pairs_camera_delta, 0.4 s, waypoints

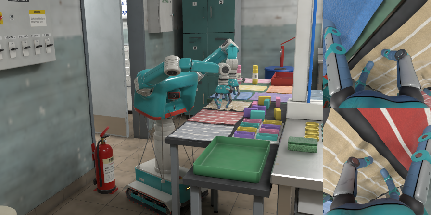R 356 -10 2029, 3 97 24, -92 -7 39, 27, tips 0 -20 124, 96 0 108, 0 20 123, -96 0 109. L 443 -60 2217, 4 97 24, 91 7 -41, 27, tips 0 21 123, 93 0 111, 0 -20 123, -96 0 108. Base. Camera 509, -3 -97 -24

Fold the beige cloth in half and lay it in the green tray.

R: position x=+0 y=+1 z=+0 grip=+10 thumb thumb_x=+0 thumb_y=-5 thumb_z=+0 index index_x=+0 index_y=+0 index_z=+0 middle middle_x=+0 middle_y=+5 middle_z=+0 ring ring_x=+0 ring_y=+0 ring_z=+0 | L: position x=+0 y=+1 z=+0 grip=+10 thumb thumb_x=+0 thumb_y=+5 thumb_z=+0 index index_x=+3 index_y=+0 index_z=-3 middle middle_x=+0 middle_y=-5 middle_z=+0 ring ring_x=+0 ring_y=+0 ring_z=+0 | base forward=+0 left=+0 turn_left=+0.0
